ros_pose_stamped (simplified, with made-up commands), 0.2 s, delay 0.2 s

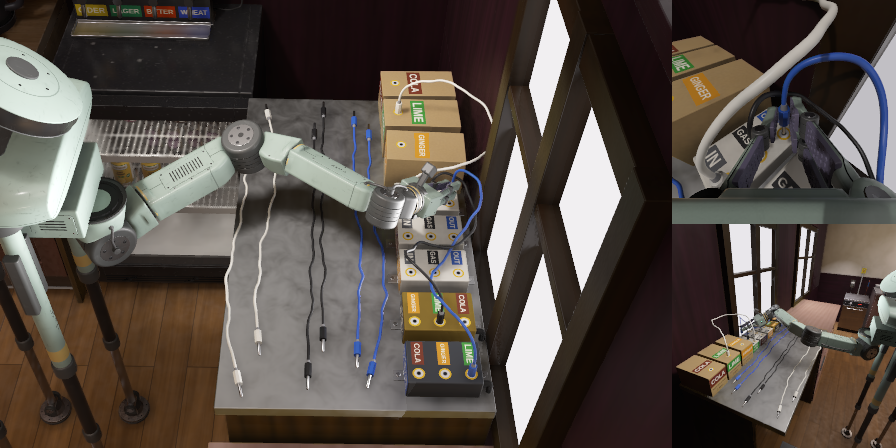R 983 142 121, 64 65 -41, 71 -70 -1, 14. Base. Camera 693 -1164 1433, 2 67 -74, 100 0 3
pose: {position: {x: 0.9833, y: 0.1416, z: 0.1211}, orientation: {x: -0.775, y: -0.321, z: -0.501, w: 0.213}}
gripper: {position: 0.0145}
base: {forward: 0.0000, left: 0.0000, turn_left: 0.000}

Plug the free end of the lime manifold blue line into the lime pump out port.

pose: {position: {x: 0.9863, y: 0.1455, z: 0.1221}, orientation: {x: -0.775, y: -0.320, z: -0.502, w: 0.212}}
gripper: {position: 0.0000}
base: {forward: -0.0001, left: 0.0000, turn_left: 0.000}
